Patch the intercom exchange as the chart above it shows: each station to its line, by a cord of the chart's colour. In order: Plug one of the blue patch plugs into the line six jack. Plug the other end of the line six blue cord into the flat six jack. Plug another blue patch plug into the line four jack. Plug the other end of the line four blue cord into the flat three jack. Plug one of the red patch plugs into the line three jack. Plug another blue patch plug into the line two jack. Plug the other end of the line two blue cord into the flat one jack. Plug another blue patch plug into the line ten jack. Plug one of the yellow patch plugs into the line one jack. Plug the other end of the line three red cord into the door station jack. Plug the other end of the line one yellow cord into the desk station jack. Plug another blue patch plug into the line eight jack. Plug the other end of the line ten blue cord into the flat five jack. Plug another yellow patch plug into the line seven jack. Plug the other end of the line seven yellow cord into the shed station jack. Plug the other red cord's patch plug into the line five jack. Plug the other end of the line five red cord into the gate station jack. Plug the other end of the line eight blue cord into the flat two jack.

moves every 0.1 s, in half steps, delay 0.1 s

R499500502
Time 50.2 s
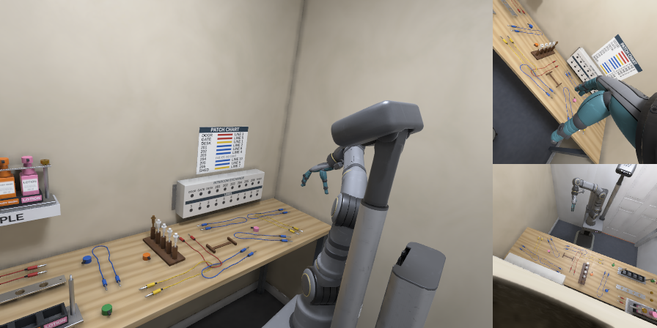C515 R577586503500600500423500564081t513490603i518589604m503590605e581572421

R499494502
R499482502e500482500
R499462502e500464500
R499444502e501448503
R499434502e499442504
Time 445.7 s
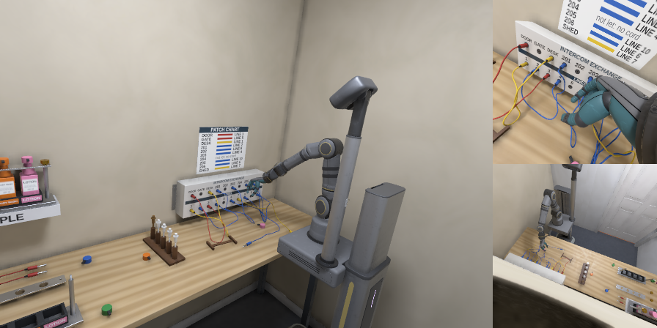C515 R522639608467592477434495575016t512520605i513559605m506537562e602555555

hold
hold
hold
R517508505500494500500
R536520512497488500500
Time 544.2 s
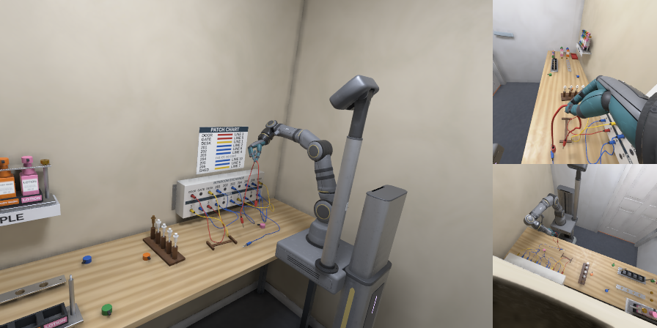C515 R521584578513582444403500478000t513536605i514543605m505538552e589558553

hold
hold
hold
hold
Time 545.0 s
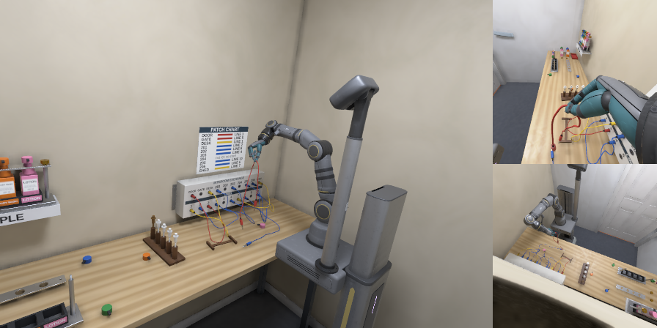C515 R521584578513582444403500478000t513536605i514543605m505538552e589558553

hold
hold
hold
hold
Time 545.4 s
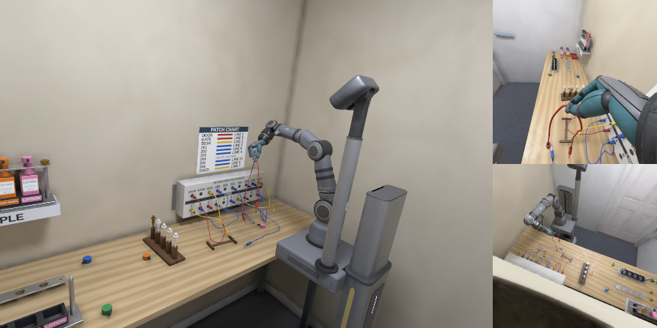C515 R521584578513582444403500478000t513536605i514543605m505538552e589558553

R500498500
R499498499
R493498493497496500500
R487500485496494499500
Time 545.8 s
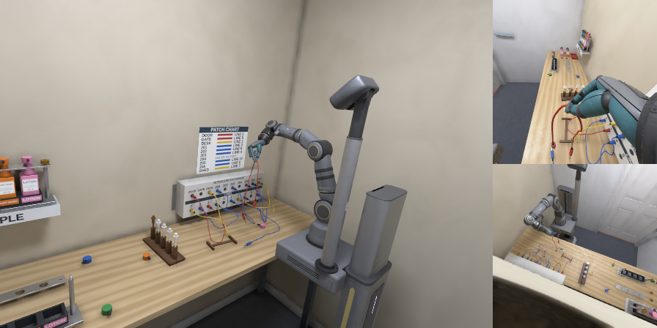C515 R521584577513582444403500478000t513536605i514543605m505538552e589558552

R477500469494488497500
R467500457494482494500
R452500437491476492500t501515494i503485494
R439502422487472490500t500510496i501490496
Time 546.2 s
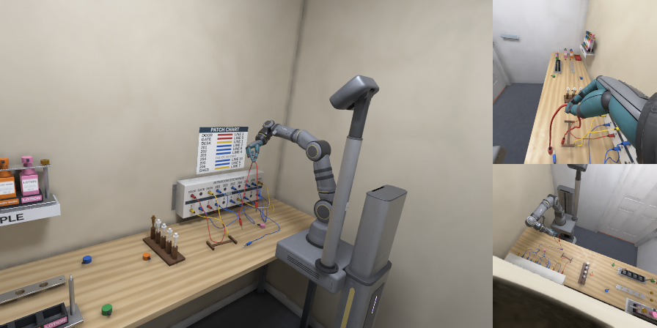C515 R518584574517581443404501473000t513536605i514543605m505538552e587559553

R426502404484472488500t500509497i501491497
R417502390483474486500m500500501
R410502380483484489500t500511497i501491497
R409502373484498490500
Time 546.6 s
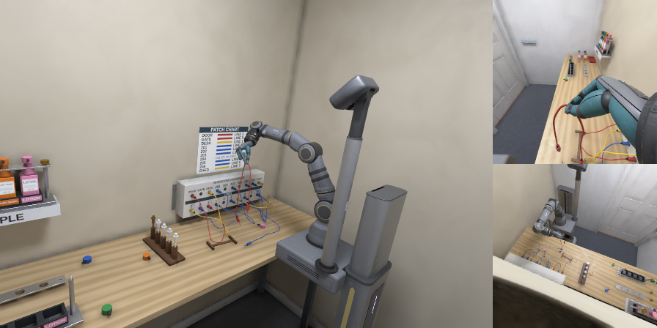C515 R508584560530575441409504459000t513534605i514542605m505538553e579563555

R409500373484516493500t500512496i502489496
R414498376484528496500t501514495i503487494
R422500385486534500500t501515495i503485494m500500499
R429500398489534503500t501517494i503483493
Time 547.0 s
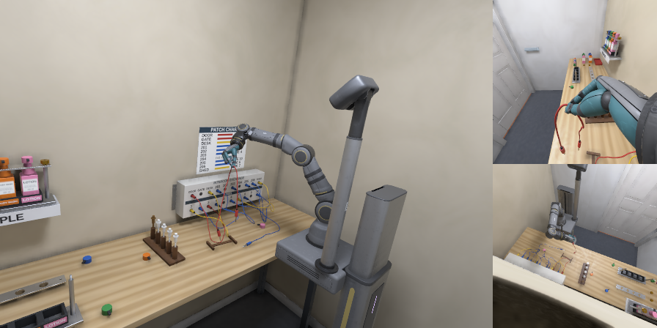C515 R494584540532568434408505460000t513536605i514543605m505538553e572566551

R442498413490526504500t502518493i504481492
R451498430493520504500t502519492i504481491
R464498448494512506500
R474498464t501516494i503483493
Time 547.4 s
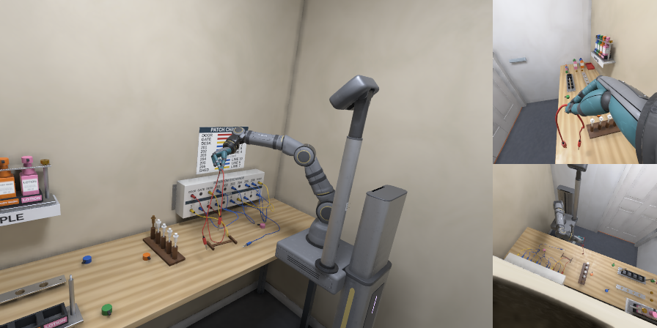C515 R483584525521565427403502474000t513536605i514543605m505538552e573564546

R484498479t501511496i502488495
R491500489499502501500t501509497i502489496
R499512499m500500501
R506528506500502500500
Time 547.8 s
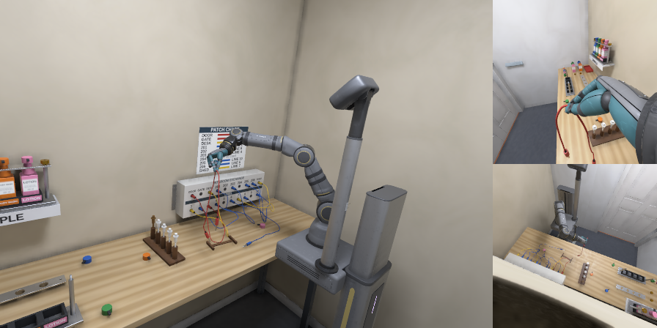C515 R479584520518564425403500477000t513535605i514543605m505538552e572564544

R513552513500500497500
R517570519500498494500
R526590531501492490500
R533604540501488487500t500511496
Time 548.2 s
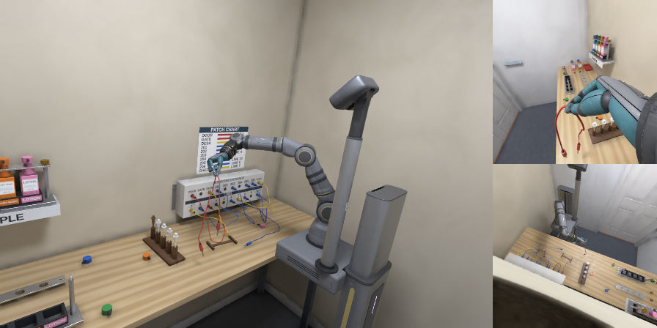C515 R480590521518564425403501477000t513535605i514543605m505538553e573564544

R540612550500486489500t500510496
R546614556500484492500
R551612557499482496500t501512496i502488496e488516536
R555610561500482500500t501514495i502487494
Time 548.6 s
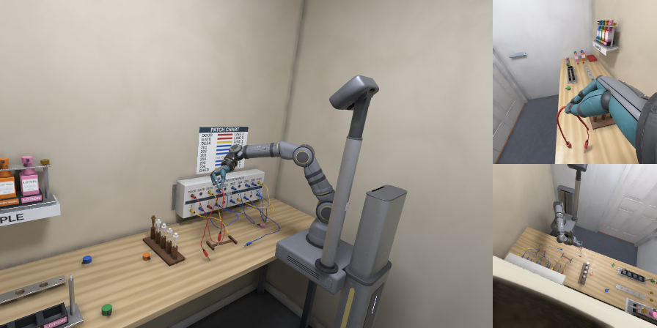C515 R486607527527563427405507471000t513535605i514542605m505538553e571565547

R559604565500482503500t501515495i502485494
R563600567500484506500t499510497i500490496m500500499
R569596570502490510500
R573590571503494514500
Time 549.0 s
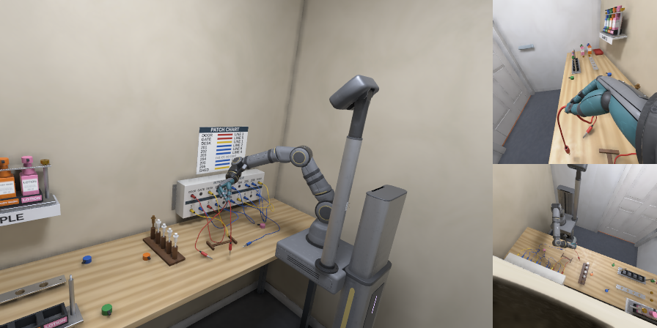C515 R495624537533563429408506462000t513535605i515543605m505538553e570567553

R580584572507500515500m500500501
R585578573512504517500
R589574575519510518500t500511496i501489496
R590570576523514519500t499510496i500490496
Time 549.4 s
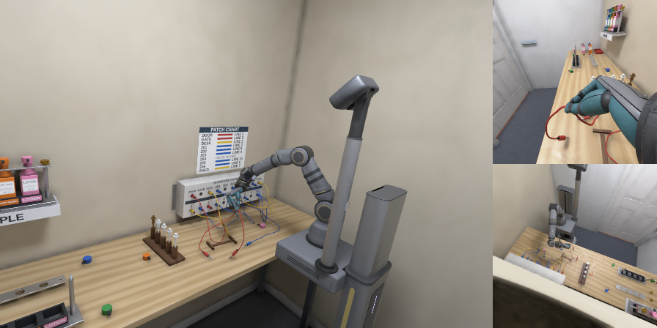C515 R506638548529567432408500461000t514535605i515543605m505538553e573567557

R593568576527516518500
R595566575530518515500t499511496i500489496
R593566573534518511500t501511497
R592566572534520508500t501513496i502489496m500500499
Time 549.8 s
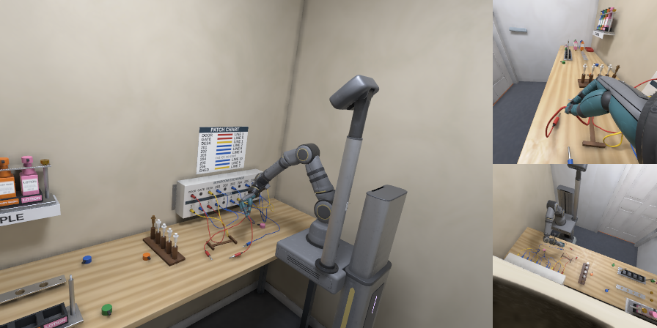C515 R520649560516578439405495469000t513535605i514542605m505538554e579564558

R586562569533518504500t501514495i503487494
R579558565527518501500t501516494i503485493
R567550557521516498500t501517494i503483493
R556540546514514497500t501511496i502487495
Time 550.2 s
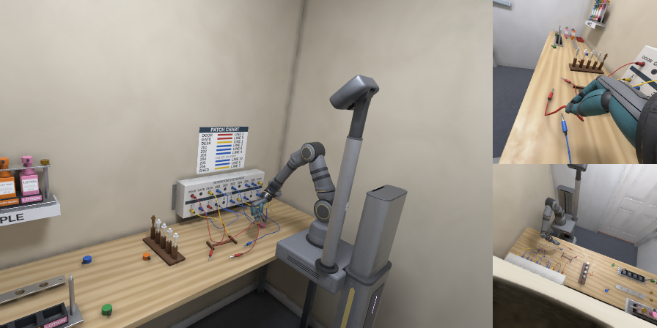C515 R533659571508587452403497478000t513536605i514543606m505538553e584562559

R537526530508510497500t501509497i502489496
R520514517
hold
Rm500500501
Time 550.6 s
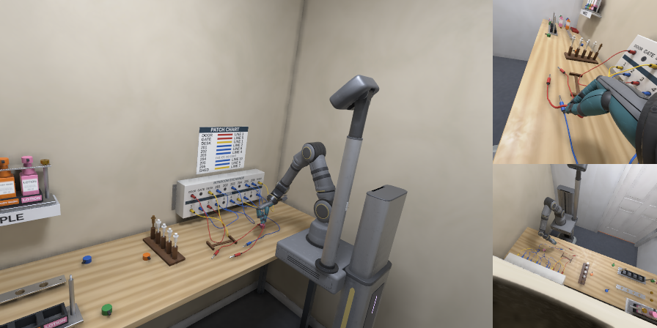C515 R540665577506590457401499484000t513536605i514543605m505538553e585563561

hold
hold
R507504507501502499500
R513508513501504499500
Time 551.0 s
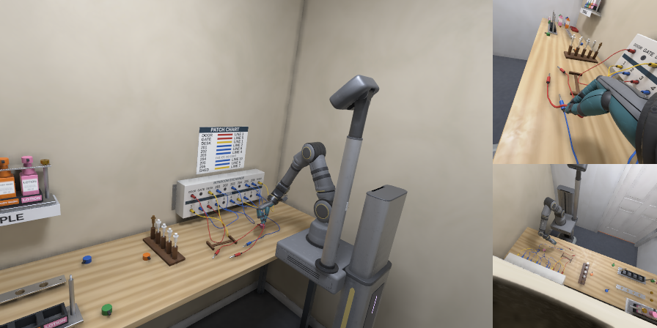C515 R541665577506590457401499484000t513536605i514543605m505538554e585563561

R513510513
R509506508
hold
hold
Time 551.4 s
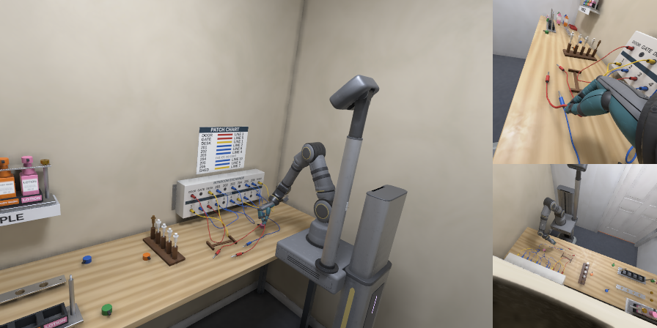C515 R542666578506591458401500486000t513536605i514543605m505538554e585563562

hold
hold
R506518506
R510538510
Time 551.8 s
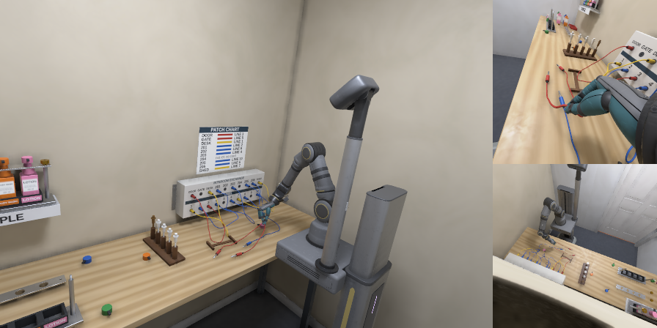C515 R542666579506591458401500486000t513536605i514543605m505538554e585563562

R514556514
R514562517
R516564515
R514560514
